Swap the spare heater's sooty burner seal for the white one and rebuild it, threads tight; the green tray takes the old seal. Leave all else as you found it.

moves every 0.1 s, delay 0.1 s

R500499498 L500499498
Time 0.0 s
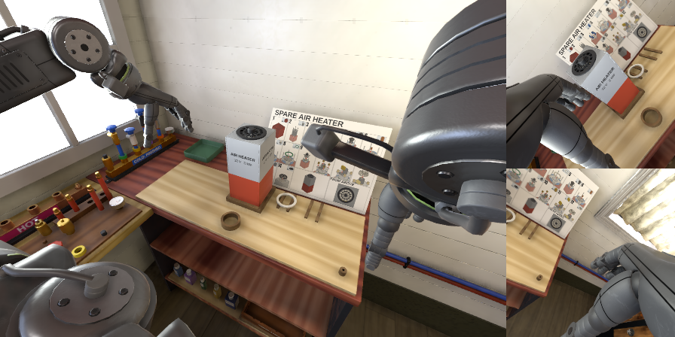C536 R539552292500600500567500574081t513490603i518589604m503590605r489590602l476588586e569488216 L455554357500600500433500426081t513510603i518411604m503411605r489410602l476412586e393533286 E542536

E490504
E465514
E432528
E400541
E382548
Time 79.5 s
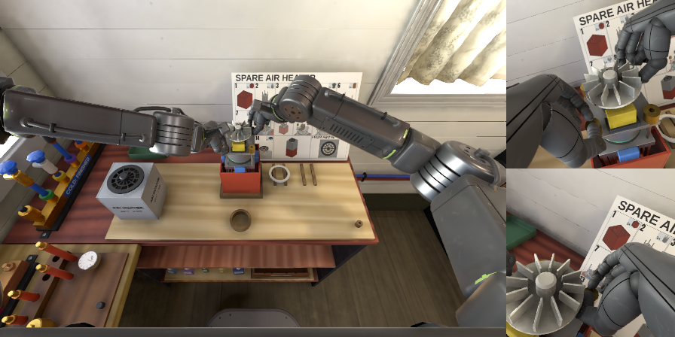C552 R498604364459590488474501597000t516531589i516550590m506537563r492534556l482533550e584575303 L482604347542590512527500404000t516470589i515451590m506463562r492466555l482467550e402537298 E500553

R500502504500443502500 L502503499500444500500t498500502e570474528
R500494503500464503500t497499502i499499503 L502495500i500500502e554467514
R500491501500497502500 L500492501501497501500e517469497
R501491499500530501500t496499502i499501503e522497492 L500492501501528500500i499500502e473490484
R500494496501555500500e527506487 L499494500500552499500e440512474
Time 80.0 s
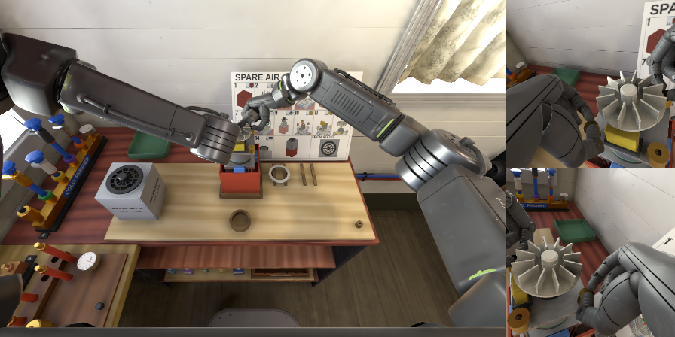C553 R498603363470590468430502571000t514530591i515548592m506537563r492534556l482533550e577572305 L482603347531590530570500428000t514470591i515451592m506463562r492466555l482467550e421528305 E500553

R499495493501569500500t500500499i500501500e516512489 L498495498500566499500i500500499e432518468
R497499494502563502500t501500499i500500499e502515494 L497500498502560499500t501500499i500500499e445522473
R498507498502542503500 L497508499503540499500
R500512501501509502500t501500500 L499513500502508499500
R501512502500473501500 L501512500500474500500
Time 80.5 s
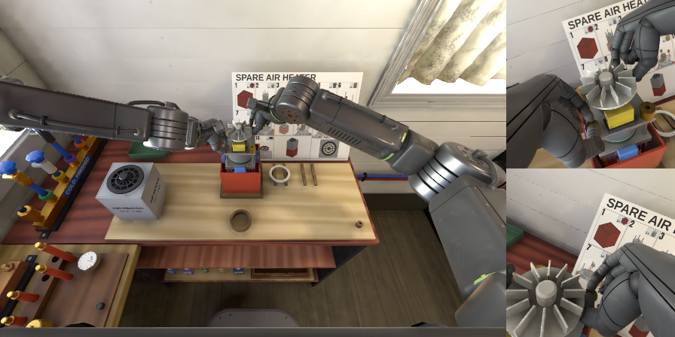C553 R498604363456590498497501600000t514530590i515549592m506537563r492534556l482533550e584576302 L483604346544590502506500400000t515470590i515451592m506463562r492466555l482467550e402533296 E500553

R501509502499447500500 L502509498499449500500
R501508504499433500500 L503508498499435500500e554507535
R500504504500436501500 L503505499500438500500t499500502e570481532
R500496503501455503500t497499502 L502497500501457501500i499500502e558471520
R500491501501485503500i499501504 L501492500501485501500t498500503i499500503
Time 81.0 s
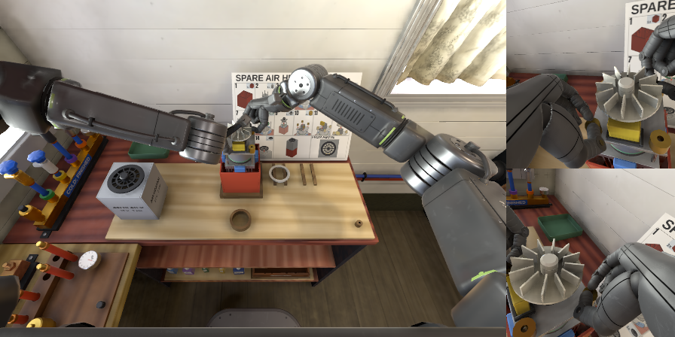C552 R499604364469590470434502575000t517530589i516548590m506537563r492534556l482533550e580574306 L482604347534590528566499425000t516470589i516451590m506463562r492466555l482467550e414536305 E500553

R501491500500521502500 L500492501501519501500e486484489
R500493497500548500500t497500501i499502502e528498489 L499493500500545500500e452499477
R499495494500564500500t499500500i500501500e522503489 L498495498500562500500t500500499i500500499e439507469
R498495493501566501500t501500500i500500499 L497496497501564499500t501500499e441515468
R498496497502549502500t501500499 L497497499502547499500e461513477
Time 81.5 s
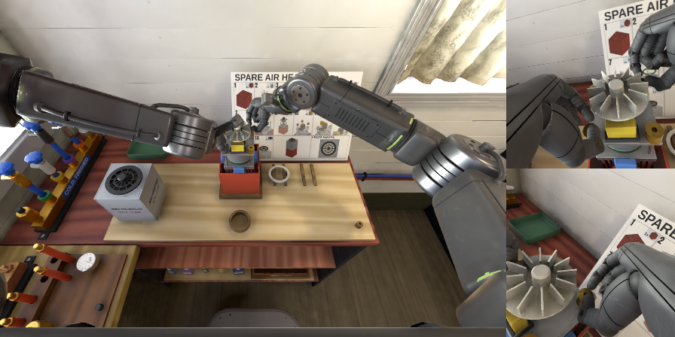C553 R498603363461591484468503595001t513530591i515550593m506537563r492534556l482533550e583572303 L483602346541590513534498406000t514470591i515451592m506463562r492466555l482467550e409530300 E500553

R499497501502528502500t501500499i500499499
L500499501501510499500
R501499500
Rt501501500
Rt501500500
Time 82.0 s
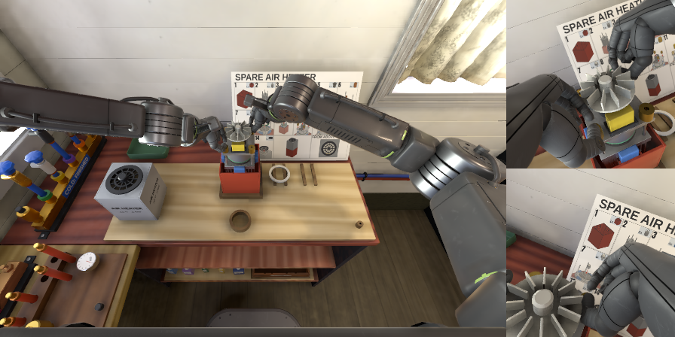C553 R498602363456590500501501600000t514530590i515549592m506537563r492534556l482533550e583574302 L482602346544590501502500400000t515470591i515451592m506463562r492466555l482467550e400533294 E500553

hold
R500505498 L501504499
R500512498501501500500 L501512498
R500515498501486500500 L501514498500487500500
R500512499500464499500 L500511497500465500500e518516518
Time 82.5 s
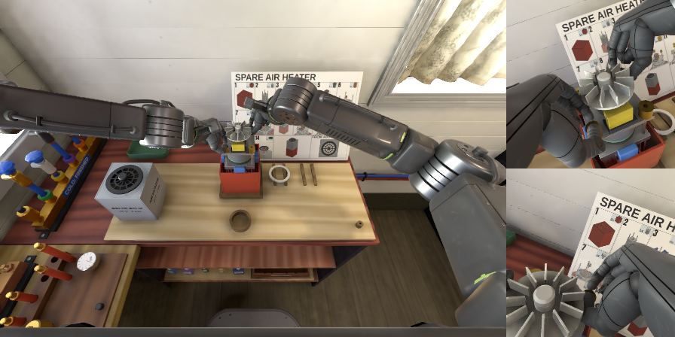C553 R498603363456590500501500600000t515530590i515549592m506537563r492534556l482533550e583575302 L483603346544590501503500400000t515470590i515451592m506463562r492466555l482467550e400534294 E500553

R501509500499444499500 L501508497500446500500e538513529
R501508502499434500500t499499502 L502508498500436500500e560499536
R500504503500439502500 L502504498500440500500t498501502i500500502e572476531
R500496502501457503500t498498503i500500503 L502496499500459501500e561465518
R500491501501485503500t497498503 L501491500501486501500t497502502i499500503e532465502
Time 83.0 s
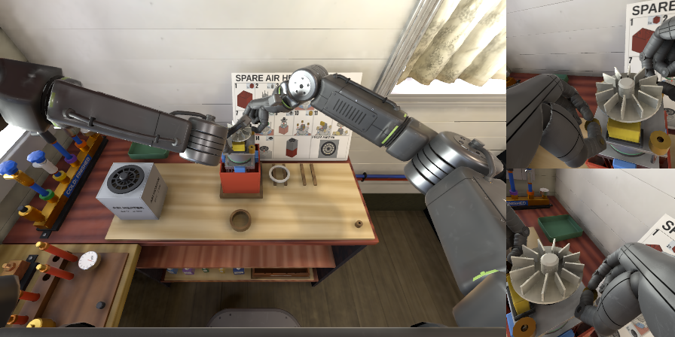C553 R498604364469590471434501575000t517531589i516548590m506537563r492534556l482533550e581572306 L482604347534590529567499426000t516469589i516451590m506463562r492466555l482467550e414535305 E500553

R501491499500520501500i499501503 L500491501501518501500t497502502e487482489
R501493496500547500500t497498501e526500489 L499493500500544500500e451503478
R500496493500564500500t500500499i500500499e520508489 L497495498500562500500t501500500i500500499e434515470
R498498494502567501500 L497499497501565500500e436524469
R498504498502551502500 L497506499502549499500
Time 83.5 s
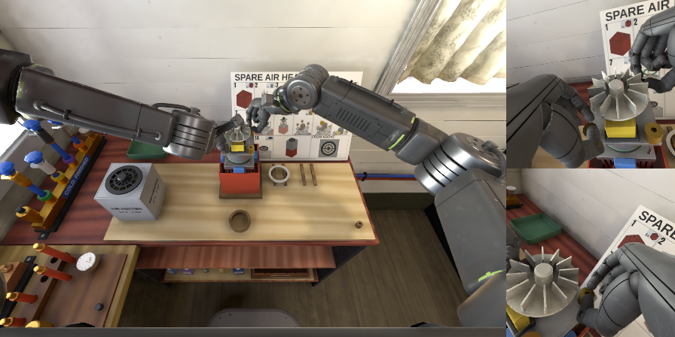C553 R498603362461591484467502594001t514529591i515549592m506537563r492534556l482533550e584572303 L483602346541590514535499406001t514471591i515451592m506463562r492466555l482467550e410528300 E500553

R499511501502524502500 L498513501502523499500
R501513502500486501500 L500513500501487499500
R502510501499456500500 L502509499500458500500e525516522
R502508503499439500500 L502508499499440500500e547508532
R501507504500433501500 L503507499500434500500e571488536
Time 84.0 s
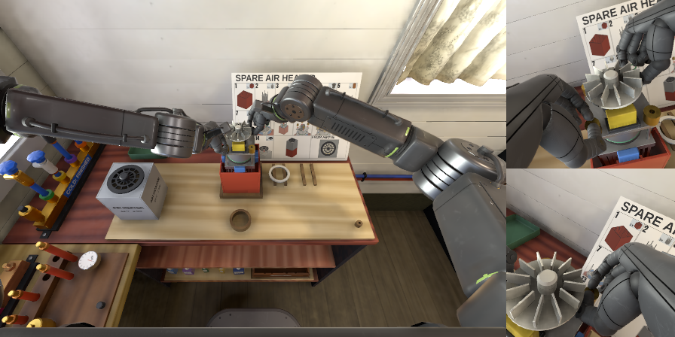C552 R498605363460591487471501596000t516531589i516550590m506537563r492534556l482533550e584574304 L482604347542590513530500405001t516470589i515451590m506463562r492466555l482467550e403537299 E500553

R500500504500447502500i499499503 L502501499500448500500t498500502e567472525
R500492502500469503500t497499502 L501493500501470501500e548465510
R500491501500503502500 L500491501501503501500i500500503e508475495
R501492499501534501500t497499502i499502503e524497491 L499492501500532500500e466495483
R500494495501557500500t499500500i500501500e525505487 L498494498500555500500i500501500e438514473
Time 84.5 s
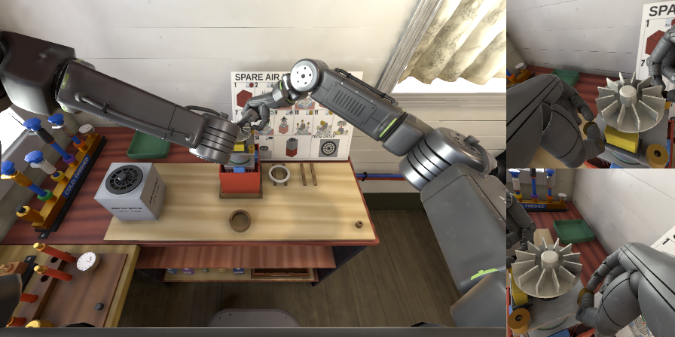C553 R498603363469590469431501573000t514530591i515549592m506537563r492534556l482533550e578571305 L482602346532590530569500427001t514470591i515451593m506463562r492466555l482467550e421527304 E500553

R498496492501569500500t500500499e513512491 L497496497500567500500t501500499e432521468
R497500495502560502500t501500499e499515495 L497502498502558499500i500500499e448523473
R499508500502540503500i500500499e495513498 L497510501502537499500
R500513502501505502500t501500500 L499514501502504499500
R502512502500470501500 L501510500501471500500
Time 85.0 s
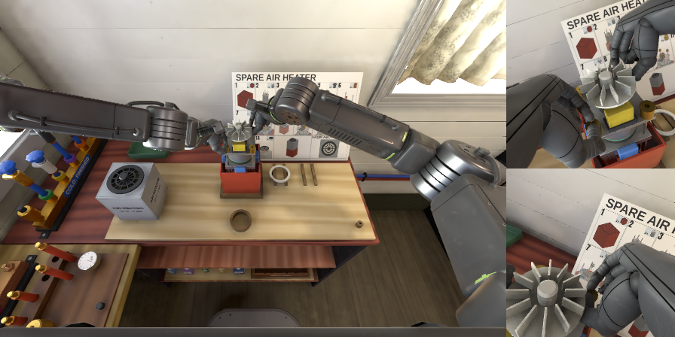C553 R499604363457590499498500600000t514530590i515549592m506537563r492534556l482533550e584575303 L483604346544590502506500400000t515470590i516452591m506463562r492466555l482467550e402533296 E500553

R502509502499446499500 L502508498500447500500e537513528
R501508504499434500500 L503508498500436499500e558499535
R500504504500438501500t498499502i500499503 L503504499500440499500t498500502e572478531
R499496503500457503500 L502497499500458500500e559467518
R500491501501486503500t496499502i499500504 L501491500500486501500i499499503e531466502
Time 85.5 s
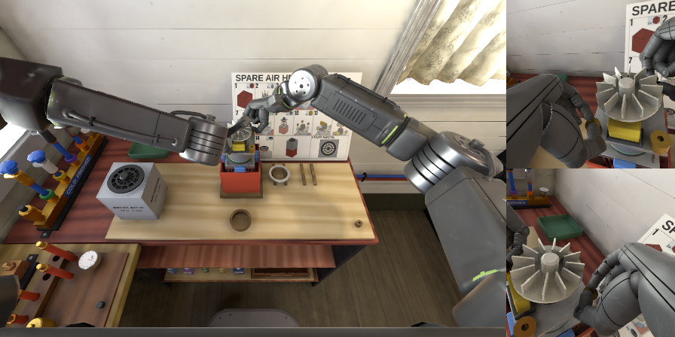C552 R499604364469591471434502575000t517530589i516548590m506537563r492534556l482533550e580572306 L482604347534590529567499425000t515470589i516451590m506463562r492466555l482467550e414534305 E500553

R500491499500521501500t496499502 L500491501500519501500e486482488
R500493496500548500500t497499501i499502502e526502488 L499493500500546500500t499500502i499500501e447507477
R499495493500566500500t500500499i500501500e519509489 L498495498501564500500t501500500i500501499e431519469
R498497494502567502500i500500499 L497499497502565499500e439525470
R498504498503549503500 L496506499502547499500
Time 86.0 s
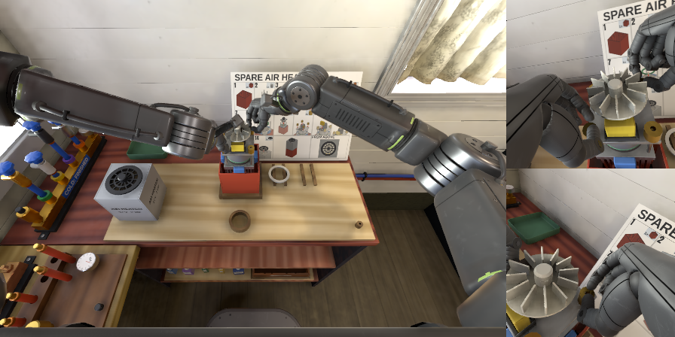C553 R498603362461591485469503595001t513530591i515549593m506537563r492534556l482533550e584572303 L483602346541590513533499406000t514470591i515451592m506463562r492466555l482467550e410529300 E500553

R499511501502520503500t501500500i500500499 L498513501502519499500
R501513502500483501500 L500512500501483500500
R502510501499454500500 L502509499500456500500e527515523
R501509503499437499500 L502508498500439500500t499500501e549506533
R500506504500434500500t499499502 L503507499500435499500e571487535
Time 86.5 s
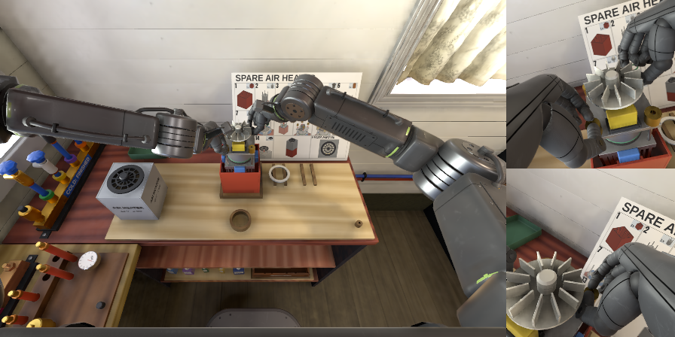C552 R498604363460590486469501595000t516531589i516550590m506537563r492534556l482533550e584574304 L482604347541590514532500405000t516470589i515451590m506463562r492466555l482467550e403536299 E500553

R500499503500449502500 L502500499500450500500e566472524
R500492502500472503500t497499502i499500503 L501492500500473500500t498501502e545464508
R500491501500508502500t496499502i499501503 L500491501500507501500t498502503i499498503e504473493
R500492498501539501500i499501503e524499490 L499492500500536500500e461498481
R500494494501561500500t499500500i500500501e524507487 L498494498501558500500t500501500e435516471
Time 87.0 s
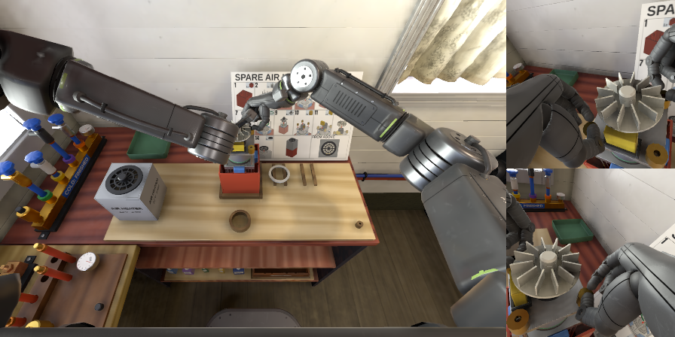C553 R498603363469590470433501574000t514530591i515549592m506537563r492534556l482533550e578571305 L482603346533590529567499426000t514470591i515451592m506463562r492466555l482467550e421527304 E500553

R498496492501570501500t501500499i500500499e510514491 L497497497501567500500i500500499e432525468
R497501496502557502500 L497503499502555499500t501499499
R499509501502534503500 L497511501502532499500
R500513502501497502500 L500513500501497499500
R501511501500464500500 L502510499501465500500
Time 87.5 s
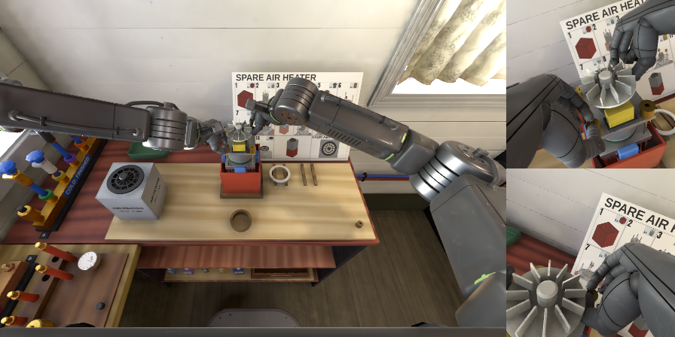C553 R498604363456590499498500600000t514530590i515549591m506537563r492534556l482533550e584575302 L483604346544590502505500400000t515470590i515451591m506463562r492466555l482467550e402533296 E500553

R501509502499442499500t500500501 L503508498500444500500t499501501e540512530
R501508504499433500500 L503507498500434500500e564496536
R500502504500442502500t499499502 L502503499500443500500t498502502i499499502e571476529
R500494502500461503500i500499503 L502495499501462500500t498502503i499499503e556465515
R500491501500493502500t496499503i499500504 L500491500501493501500t498503503e521466498
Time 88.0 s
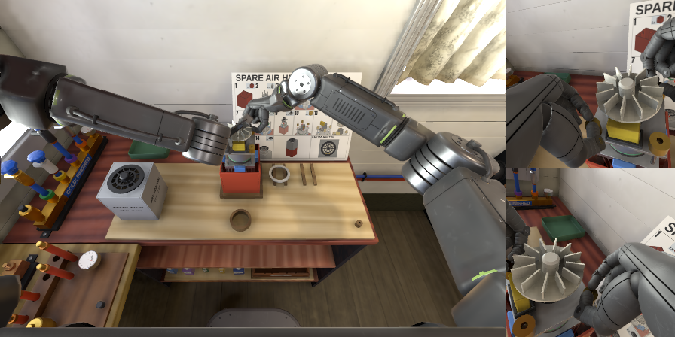C553 R498604364469590470432501573000t517530589i516548590m506537563r492534556l482533550e580573306 L482604347533590529568499427000t515469589i516452590m506463562r492466555l482467550e416534306 E500553

R501491499500527501500 L499491501500526500500i499499503e477486485
R500493496501553500500e527503488 L499493499500551500500e442511475
R499495492501568500500t499500500i500500499e517510489 L497495498500566500500t501500500i500500499e430521468
R497499494502564502500t501501499 L497500498502562500500t501499499e441525471
R498506499503545503500 L497508500503542499500
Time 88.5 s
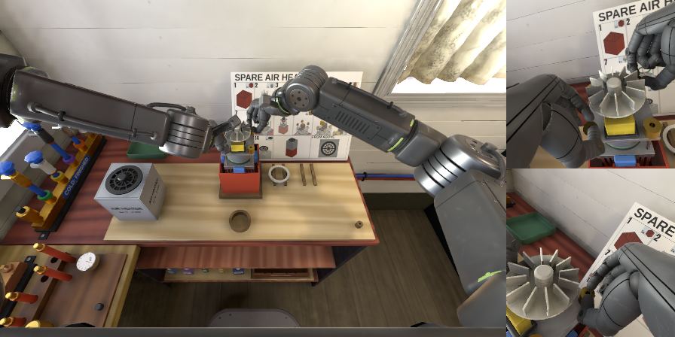C553 R498603362460591487473502596001t513529592i515549593m506537563r492534556l482533550e584572303 L483602346541590511529498404002t514471591i515451592m506463562r492466555l482467550e408530299 E500553

R499512502502513502500 L499513501502511499500
R501512502500476501500t501500499 L501512500501477499500
R502510502499449500500 L502508498500451500500e534511526
R501509503499436500500 L502507498500437500500e554501534
R500506504499436501500 L502505499500437500500e572479533
